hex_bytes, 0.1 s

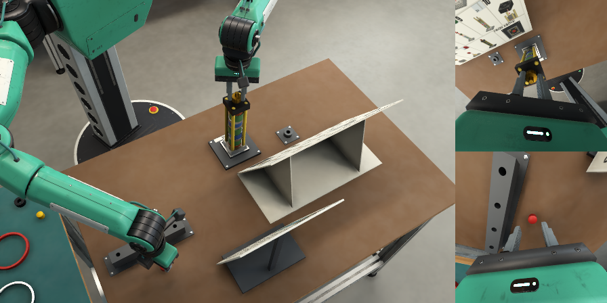R -174 1025 345, 0 100 0, 86 0 -51, 44. L 27 823 738, 0 100 0, -100 0 6, 25. Camera 1080, 0 83 56, 100 0 0

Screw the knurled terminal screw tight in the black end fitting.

80080080080080080098D7F87FB80280B815806A63
